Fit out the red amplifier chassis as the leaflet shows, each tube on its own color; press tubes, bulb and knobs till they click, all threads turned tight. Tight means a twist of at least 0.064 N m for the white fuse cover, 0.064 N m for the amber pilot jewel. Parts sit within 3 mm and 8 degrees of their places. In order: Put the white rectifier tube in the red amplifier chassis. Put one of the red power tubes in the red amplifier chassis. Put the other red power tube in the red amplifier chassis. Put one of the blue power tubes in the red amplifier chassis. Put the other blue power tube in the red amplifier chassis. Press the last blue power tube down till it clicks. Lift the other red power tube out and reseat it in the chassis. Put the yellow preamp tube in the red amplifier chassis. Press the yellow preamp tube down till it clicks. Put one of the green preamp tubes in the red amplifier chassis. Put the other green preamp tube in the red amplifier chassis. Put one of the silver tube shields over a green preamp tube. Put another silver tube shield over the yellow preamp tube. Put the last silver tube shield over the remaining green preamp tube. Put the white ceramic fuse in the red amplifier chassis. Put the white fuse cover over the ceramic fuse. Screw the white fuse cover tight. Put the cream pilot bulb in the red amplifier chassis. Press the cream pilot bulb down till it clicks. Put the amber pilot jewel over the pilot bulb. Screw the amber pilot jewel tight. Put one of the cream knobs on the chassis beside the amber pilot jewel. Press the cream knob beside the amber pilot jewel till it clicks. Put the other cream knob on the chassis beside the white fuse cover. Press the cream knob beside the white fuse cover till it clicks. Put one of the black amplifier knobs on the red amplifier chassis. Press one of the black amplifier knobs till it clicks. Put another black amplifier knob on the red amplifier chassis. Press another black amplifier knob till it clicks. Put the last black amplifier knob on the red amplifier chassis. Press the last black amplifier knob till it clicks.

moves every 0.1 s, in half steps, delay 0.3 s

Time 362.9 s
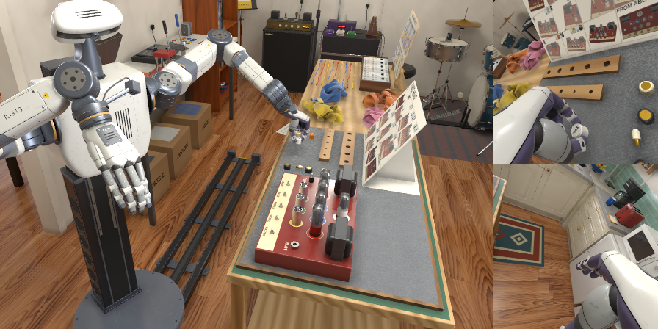C531 R443608411500600500570500429096t515488623i521606624m504606625r487607622l472604602e355592399 L551665582500600500410500457006t515467624i516436625m507456565r490459557l479460552e475593633

L511480391
L509488391
L511494391
L512500390e569564408
L510506395
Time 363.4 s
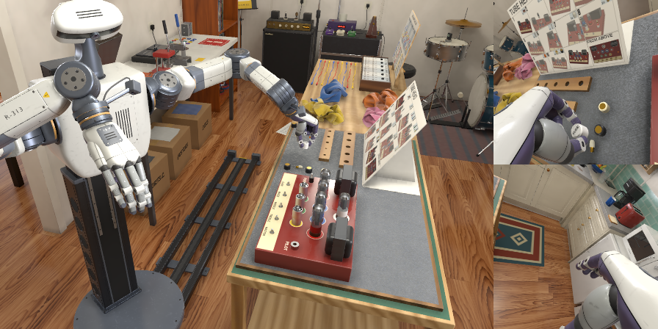C531 R444608411500600500570500429096t515488623i521606624m504606625r487607622l472604602e355592399 L554657555500600500410500457006t515467624i516436625m507455563r490458556l478459551e493607622

L508512405
L506522430500502500500
L504528459
L502526484
L501514496
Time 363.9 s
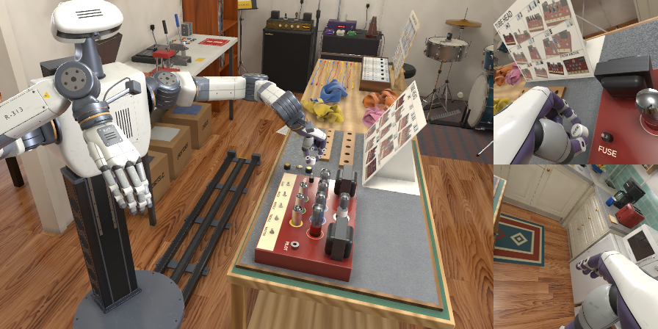C531 R444608411500600500570500429096t515488623i521606624m504606625r487607622l472604602e355592399 L556658529499600500410499457006t515467624i516436625m507455563r489458556l478459551e509622599

L500504500
hold
hold
hold
L496504499501500496500
